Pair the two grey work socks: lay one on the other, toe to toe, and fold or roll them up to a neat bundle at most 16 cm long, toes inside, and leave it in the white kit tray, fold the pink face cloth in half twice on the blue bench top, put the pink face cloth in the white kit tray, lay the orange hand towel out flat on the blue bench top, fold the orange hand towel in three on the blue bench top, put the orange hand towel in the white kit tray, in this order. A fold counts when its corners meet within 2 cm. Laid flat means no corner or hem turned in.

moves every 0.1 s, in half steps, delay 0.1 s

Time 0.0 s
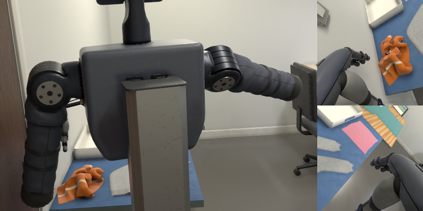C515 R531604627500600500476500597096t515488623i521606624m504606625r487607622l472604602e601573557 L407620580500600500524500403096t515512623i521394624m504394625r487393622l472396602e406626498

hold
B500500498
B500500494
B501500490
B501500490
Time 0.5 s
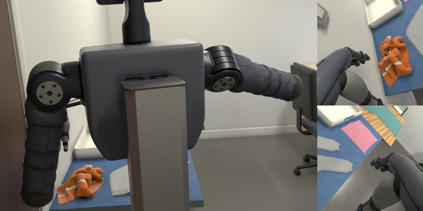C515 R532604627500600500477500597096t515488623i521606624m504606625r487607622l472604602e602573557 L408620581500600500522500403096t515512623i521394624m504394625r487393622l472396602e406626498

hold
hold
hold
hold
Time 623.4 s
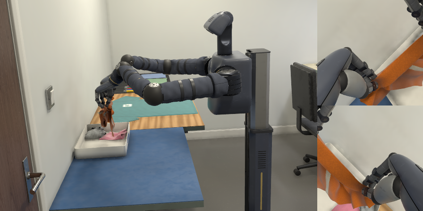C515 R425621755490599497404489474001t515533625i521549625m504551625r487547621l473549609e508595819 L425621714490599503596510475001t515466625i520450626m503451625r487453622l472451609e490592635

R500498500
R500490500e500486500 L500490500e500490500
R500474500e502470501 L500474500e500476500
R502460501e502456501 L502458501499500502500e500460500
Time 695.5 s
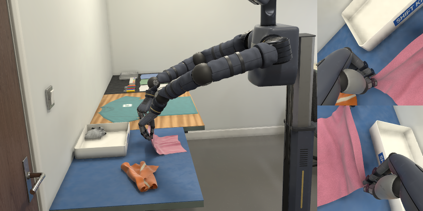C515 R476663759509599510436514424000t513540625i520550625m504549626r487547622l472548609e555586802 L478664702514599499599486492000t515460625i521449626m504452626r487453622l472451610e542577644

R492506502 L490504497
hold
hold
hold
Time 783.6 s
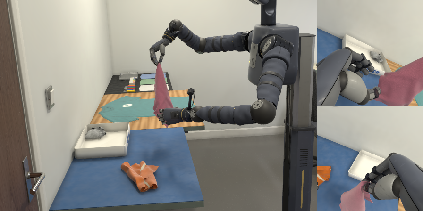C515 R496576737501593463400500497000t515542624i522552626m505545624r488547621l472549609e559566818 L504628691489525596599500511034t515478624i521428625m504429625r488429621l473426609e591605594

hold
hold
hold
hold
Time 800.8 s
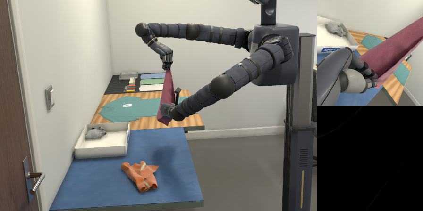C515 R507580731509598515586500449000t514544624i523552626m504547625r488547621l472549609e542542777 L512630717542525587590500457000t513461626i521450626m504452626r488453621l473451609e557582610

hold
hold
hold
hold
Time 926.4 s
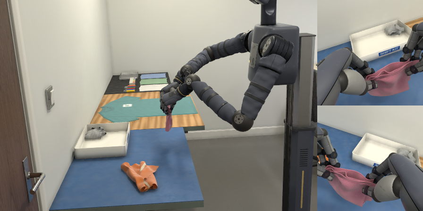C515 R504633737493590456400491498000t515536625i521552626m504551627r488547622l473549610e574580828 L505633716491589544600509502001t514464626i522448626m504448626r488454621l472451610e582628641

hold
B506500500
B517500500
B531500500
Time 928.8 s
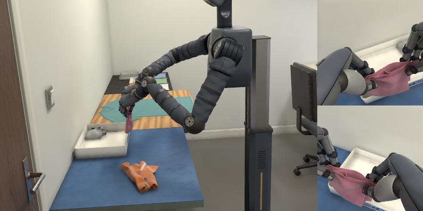C515 R453633738493590457400491497000t515536625i521552626m504551627r488547622l473549610e522580828 L453633716491589544600509502001t514464626i522448626m504448626r488454621l472451610e531628641

R500498500e499508502 L500498500e492514502
Re498510503 Le489516503
Re498512503 Le488518505
Re498516503 Le485522505
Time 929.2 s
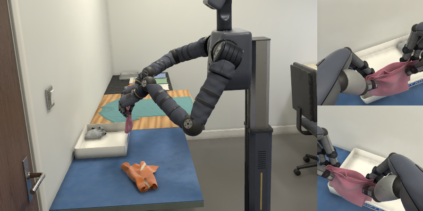C515 R453633738493590457400491497000t515536625i521552626m504551627r488547622l473549610e521582829 L453633716491589544600509502001t514464626i522448626m504448626r488454621l472451610e529631642

Re498518503 Le483524506
Re498518503 Le480526507
Re498520503 Le480526507
Re498520503 Le479526508
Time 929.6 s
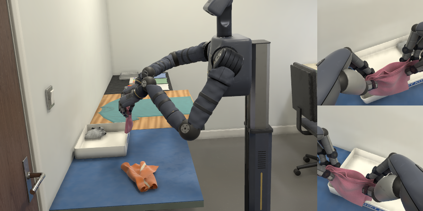C515 R453633738493590457400491497000t515536625i521552626m504551627r488547622l473549610e521587829 L453633716491589544600509502001t514464626i522448626m504448626r488454621l472451610e525637643

Re498520503 Le479526508
Re498522503 Le477526507
Re496522502 Le476524509
Re497522501 Le478524510
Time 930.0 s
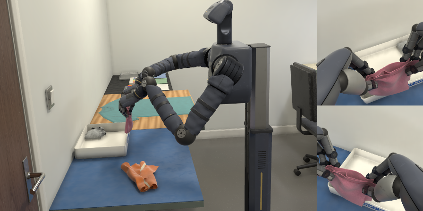C515 R453633738493590457400491497000t515536625i521552626m504551627r488547622l473549610e521591830 L453633716491589544600509502001t514464626i522448626m504448626r488454621l472451610e520643645

Re497522501 Le478522510
Re497522501 Le478522510
Re497522501 Le479520508
Re497518501 L500500500e482516508
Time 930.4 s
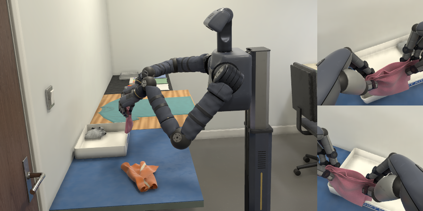C515 R453633738493590457400491497000t515536625i521552626m504551627r488547622l473549610e520596830 L453633716491589544600509502001t514464626i522448626m504448626r488454621l472451610e515648647

Re497514501 Le486514508
R500500500e498512499 Le490510506
Re498508499 Le492508502
R501502498
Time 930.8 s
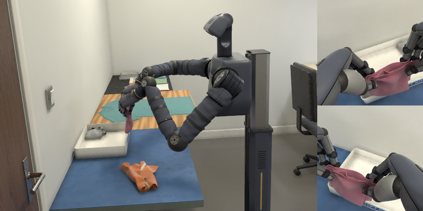C515 R453633738493590457400491497000t515536625i521552626m504551627r488547622l473549610e520599830 L453632716491589544600509502001t514464626i522448626m504448626r488454621l472451610e513650648

R501502498
hold
hold
hold
R482508510500500493500 L482510510500500493500e485486498
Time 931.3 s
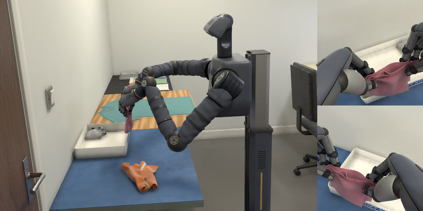C515 R453633738493590457400491497000t515536625i521552626m504551627r488547622l473549610e520599830 L453633716491589544600509502001t514464626i522448626m504448626r488454621l472451610e512650648

R462518522500500484500 L463520520500500484500e469470498
R446530529500500477500 L447532527500500477500e463458497
R441542530501502475500 L442544528499500474500e462452498
R449552528501502475500 L448554525501500475500e468456495
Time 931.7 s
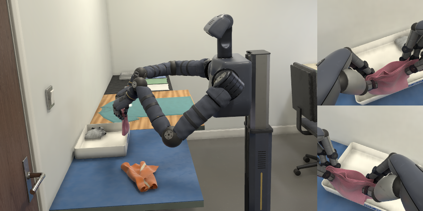C515 R443639743507590457400507498000t515536625i521552626m504551627r488547622l473549610e516599827 L443639722506590543600493502001t514464626i522448626m504448626r488454621l472451610e505642648

R461560523500500477500 L458560520501500478500e477466496
R467562518500500479500 L466562515502498480500e486480508
R469562514502500485500 L469560514500498484500
R471558511502500489500 L472558509500500488500
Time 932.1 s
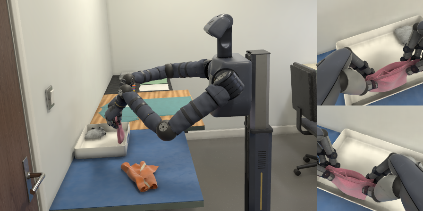C515 R435653747522588457403523497000t515536626i521552626m504551627r488547622l473549610e511603821 L436653725520588544597477502001t513464626i522448626m504448626r488454621l472451610e501636650

R471554506501502494500 L472554504501500494500
R468548502500502496500 L469550501502500497500
R465544500 L463544499499500497500
R461542500501500498500 L459540499499500497500
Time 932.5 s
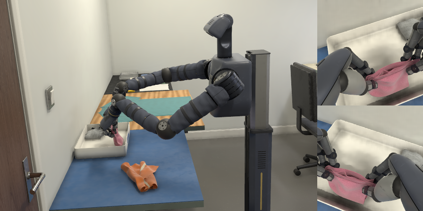C515 R428664748526587457404527498000t515536626i521552626m504551627r488547622l473549610e506608815 L429664726524587544596473502001t514464626i522448626m504448626r488454621l472451610e501636654

R456540500501500498500 L459540499
R457536498499500497500 L459536499501498498500
R459532499 L459532499499498497500e483466525
R461528500501500498500 L461528500499500497500e480456526
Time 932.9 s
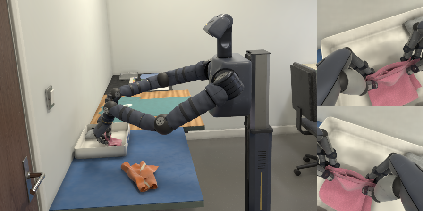C515 R419672748528586457405530497000t515536626i521552626m504551627r488547622l473549610e501613804 L419672726526586544595470502001t513464626i522449626m504448626r488454621l472451610e498630660

R463526499 L462526498e482454531
R463524499 L464524498e485454542
R468522500501502498500 L466520499e489444558
R481514501 L480512498500498500500
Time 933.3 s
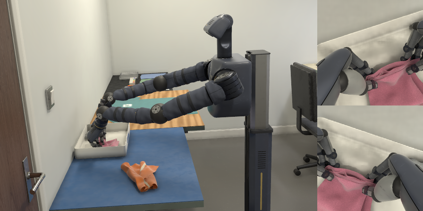C515 R411677748529586457405531498000t515536626i521552626m504551627r488547622l473549610e496615792 L411678726527585544595469502001t513464626i522449626m504448626r488454621l472451610e494619670

R494504499
hold
hold
hold
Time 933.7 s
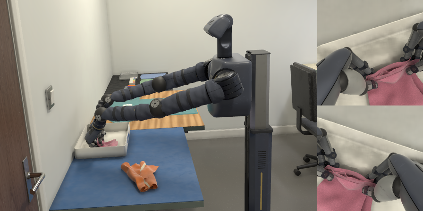C515 R410678748529586457405531498000t515536626i521552626m504551627r488547622l473549610e495615790 L411678726527586545595469502001t513464626i522449626m504448626r488454621l472451610e494617672

L500502500
Rt501514495i499492497m500496497r500501500l499501500 Lt503483495i499508497m500504498r500499500l500499500
Rt501505497i500501499m499504498r499508500l499507500 Lt502493497i499499499m500496499r499492501l500495500
Rt500494499i500512500m500512500r499518500l498516501 Lt502505498i500488500m500488500r499479502l499484501
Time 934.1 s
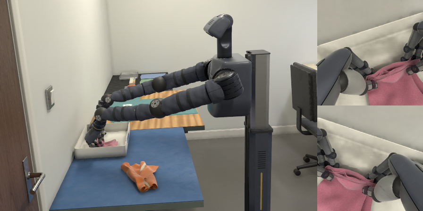C515 R410678748529586457405531498001t515536625i521552626m504552626r487549622l472550610e495615790 L411678726526586544595469503002t514464626i522448626m504447626r488452621l473449610e494617672

Rt500490499i500516499m500514499r500520500l499523500 Lt501511499i499484500m500486500r499476502l500483500
Rt500487500i500516499m500514499r501514500l501516500 Lt501513499i500484499m500487499r500484500
Rt500493500i500508499m500508499r501507500l502507499 Lt500509500i500492499m500493499r501495499l501494499
Ri500502500m500504500l501501499 Lt500503500l500495499
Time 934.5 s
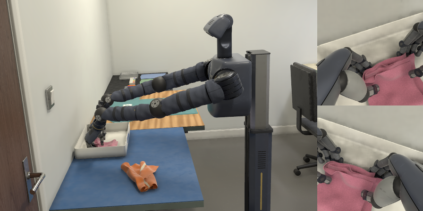C515 R410678748529586457405531498028t515525624i521569625m504567625r488568622l472571610e495615790 L411678726527586544595469503028t515475624i521431625m504432625r487431622l473433610e494617672

hold
Lt500499500
Ll500499500
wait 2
R490496508500498504500 L492494490500500504500
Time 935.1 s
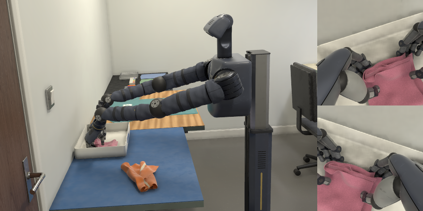C515 R410678748529586457405531498028t515525624i521568625m504568625r488569622l472571609e495615790 L411678726527586544595469503028t515475624i521431625m504431625r488431622l472429609e494617672

R481490517501498510500 L483488478499500509500
R481478521503498515500 L482482471501500514500e493514440
R488468525505498519500 L490474469501502519500e494522415
R501458531513498521500 L505468473498502520500e500522412
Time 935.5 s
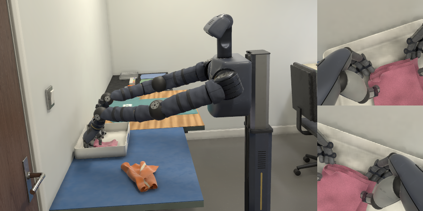C515 R406675752522588459403523497028t515525624i521568625m504568625r488569622l472571609e497614794 L407675721519588544597478502028t515475624i521431625m504431625r488431622l472429609e493620660

R516452535519498523500 L513460482495500520500
R528450539522498522500 L518458485493500519500
R531454539523498520500e531462569 L520460489493502519500
R527460530519498516500e525464552 L515466490494502515500
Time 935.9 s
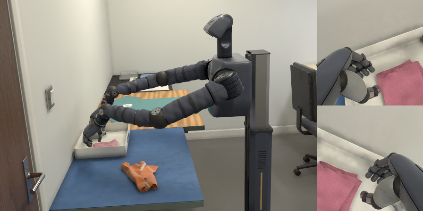C515 R409665760507596473400506498028t515525624i521568625m504568625r488569622l472571609e503606811 L409667716505591540600493503028t515475624i521431625m504431625r488431622l472429609e495623645

R520472521515498511500 L511476493496500511500
R509486512509500505500 L505486496
R502496504
hold
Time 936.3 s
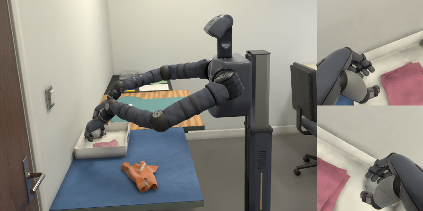C515 R413660765500598482400499498028t515525624i521568625m504568625r488569622l472571609e506603816 L411662715499593538600500503028t515475624i521431625m504431625r488431622l472429609e495623642

hold
R502500492503490499500t500496500i500505500m500504500r500505500l500505500 L503496495498502499500
R504500486504480500500t500487500i500513500m500513500r500511500l500513500 L504492489496502500500
R505500480503474502500r500511500 L506488482495500501500
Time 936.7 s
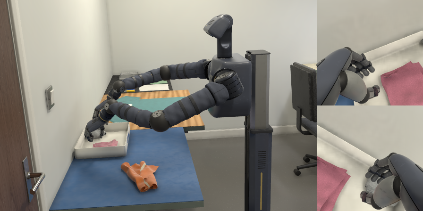C515 R413660764501599483400500492032t515523624i521570625m504570625r488571622l472573609e505603815 L411662714500593537600500502028t515475624i521431625m504431625r488431622l472429609e495623641

R507502476503468502500r500508500 L507488476493500500500
R508502475506464501500 L507486476494500499500
R506502474506462501500 L508486475494500499500
R507504472504462500500 L509484477494500499500
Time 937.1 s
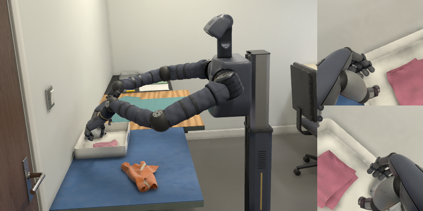C515 R414660759503599488405499468054t515512624i521581625m504581625r488581622l472584609e504605813 L413659709499595533600500502028t515475624i521431625m504431625r488431622l472429609e495622637

R508504475505462503500 L508486475493500500500
R506502474505462503500 L509486473493502500500
R507504472505464503500 L512488472494504499500e506488471
R507510472505464503500 L513488466494504499500e505486468
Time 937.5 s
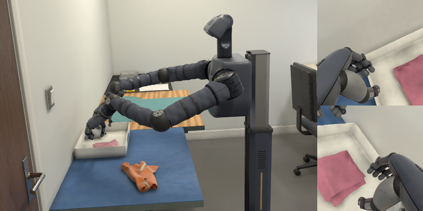C515 R416661753505600493418499442054t515512624i521581625m504581625r488581622l472584609e502607808 L415656704500596528600500501028t515475624i521431625m504431625r488431622l472429609e496620631

R507512469503462502500 L515490462493506500500
R505514468503462502500 L520492458495508501500
R505518468502462504500 L523492453496510500500
R507522469502464504500 L523492449494512499500
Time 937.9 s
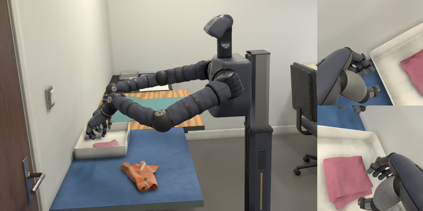C515 R417664746504600497438500421054t515512624i521581625m504581625r488581622l472584609e499610801 L419654695500597523600501496028t515475624i521431625m504431625r488431622l472429609e499619622

R506522471502464504500 L523492449494512499500
R504522470502464504500 L524494451496512500500
R504524470502466504500 L523494453496512500500
R503530479501474505500e489510463 L521496457496512500500
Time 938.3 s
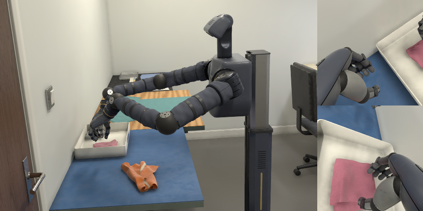C515 R418669739502600499462500407054t515512624i521581625m504581625r488581622l472584609e496613792 L424653683502598519599500487028t515475624i521431625m504431625r488431622l472429609e504618612

R503536488498482503500e492512470 L517498463497512501500
R501542494499488502500 L514500471500512500500
R501540498500494500500 L513500478500512500500
R501524498 L506498485500508500500
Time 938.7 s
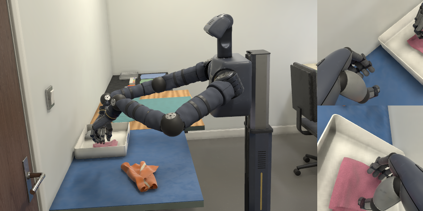C515 R419678737500600499475499403054t515512624i521581625m504581625r488581622l472584609e495617785 L428652676504598517598500478028t515475624i521431625m504431625r488431622l472429609e508617606

hold
R500500500499500502500
hold
hold
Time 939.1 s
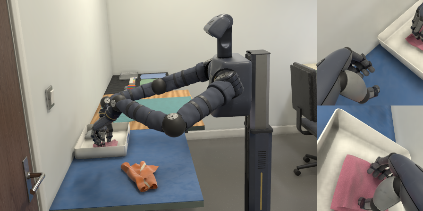C515 R418680737500600499475499403054t515512624i521581625m504581625r488581622l472584609e495617785 L428652674504598517597500476028t515475624i521431625m504431625r488431622l472429609e508617605

hold
R500502500
R500504500
R500506500
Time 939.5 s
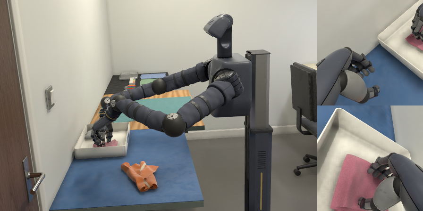C515 R418680737500600499475499403054t515512624i521581625m504581625r488581622l472584609e495617785 L428652674504598517597500476028t515475624i521431625m504431625r488431622l472429609e508617606

R500506500
R500506500
R500504500
R500504500
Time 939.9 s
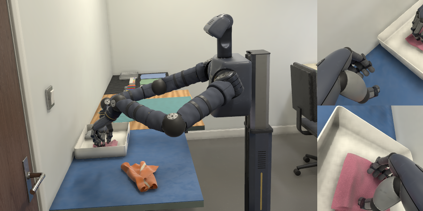C515 R418681737500600499475499403054t515512624i521581625m504581625r488581622l472584609e495618784 L428652674504598517597500476028t515475624i521431625m504431625r488431622l472429609e508617606

hold
hold
hold
R502502501500504500500
R501502503500512500500t500501500
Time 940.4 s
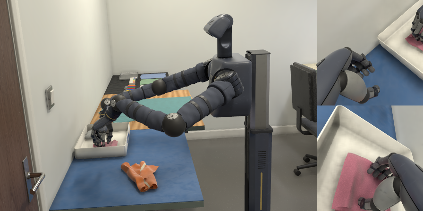C515 R418682737500600499474499403055t515512624i521581625m504581625r488581622l472584609e495618785 L428652674504598517597500476028t515475624i521431625m504431625r488431622l472429609e508617606

R501502503500524500500
R501504503500532500500
R502504504500536500500
R502504504498538499500
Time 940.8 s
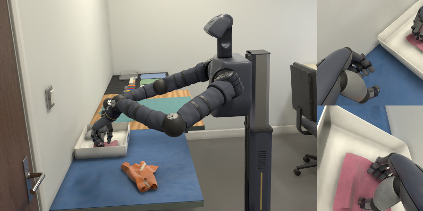C515 R418682737499600499456499410054t514513624i521581625m504581625r488581622l472584609e498619793 L428652675504598517597500476028t515475624i521431625m504431625r488431622l472429609e508617606

R502504504498538499500
R502504504500538500500t502500500
R502504504500538500500t502499501
R502506504500538500500
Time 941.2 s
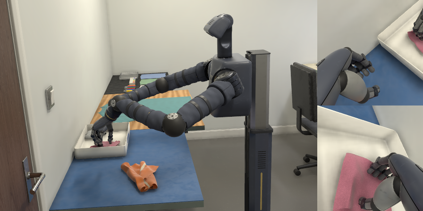C515 R419682738499600499432499426053t514513624i521581625m504581625r488581622l472584609e500617799 L428652674504598517597500476028t515475624i521431625m504431625r488431622l472429609e508617606

R502506504500538500500t502499501
R502506504500538500500
R501508503500538500500t503499500
R501508503500538500500
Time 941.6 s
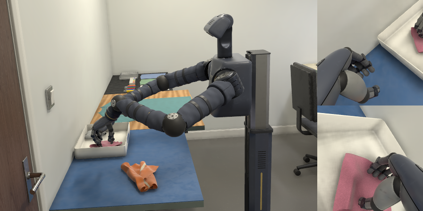C515 R419682739499600499414499449054t514512625i521581625m504581625r488581622l472584609e500615801 L428652674504598517597500476028t515475624i521431625m504431625r488431622l472429609e508617606

R502506504500540500500
R504506505502540501500t503500500
R503508506502538501500
R507508509500538500500
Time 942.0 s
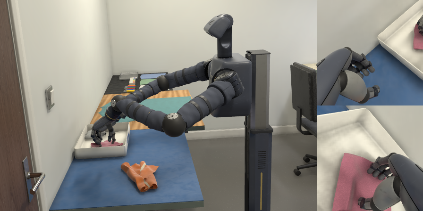C515 R419682739499600500403499476054t515512624i521581625m504581625r488581622l472584609e500617800 L428652674504598517597500476028t515475624i521431625m504431625r488431622l472429609e508617606

R509508512500540500500
R511508513502540501500
R513508517502538501500t502498500
R515508522500536500500
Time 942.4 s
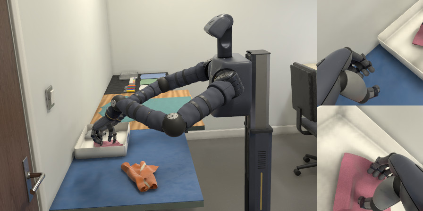C515 R421682742499600500400499505052t516514624i521581625m504581625r488581622l472584609e501619800 L428652674504598517597500476028t515475624i521431625m504431625r488431622l472429609e508617606

R517508531501530498500
R517508538503522499500t499497500
R517508547502512501500t497497500
R517508550
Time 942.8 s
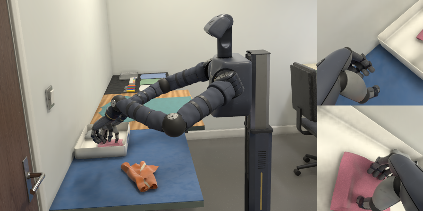C515 R424682748498600500403499524054t519512624i521581625m504581625r488581622l472584609e503620804 L428652674504598517597500476028t515475624i521431625m504431625r488431622l472429609e508617606

R514508539503502499500t496498500
R507508520t496499500
Rt496499500
Rt496500500
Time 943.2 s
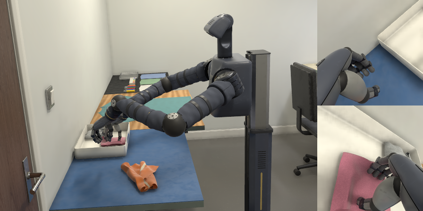C515 R427682754498600500403498525055t517511624i521581625m504581625r488581622l472584609e505620807 L428652675504598517597500476028t515475624i521431625m504431625r488431622l472429609e508617606

hold
Rt496500501
hold
Rt497501501
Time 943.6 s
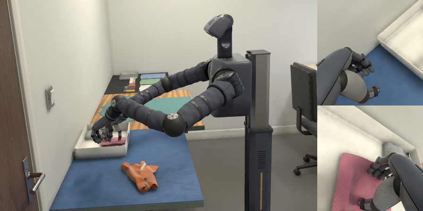C515 R427682754498600500403498525055t515511625i521581625m504581625r488581622l472584609e505620807 L428652674504598517597500476028t515475624i521431625m504431625r488431622l472429609e508617606

Rt498501500
R503510515501504498500t500502499i500499500r500495500l500495500
R502510532501510498500t501506499i500496500m500498500l500494500
R504508541502512501500t501511499i500494500m500497500r500495500
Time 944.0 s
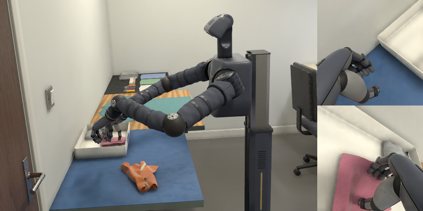C515 R427682757499600500404499529053t515513624i521580625m504581625r488578622l472580609e506620808 L428652674504598517597500476028t515475624i521431625m504431625r488431622l472429609e508617606

R504508544502512501500t501509500m500497500r500497500l500497500
R503508543502510501500t500505500i500496500m500497500r500496500l500497500
R503508543503508499500i500497500m500497500r500495500l500495500
R503508543503506499500m500497500r500495500
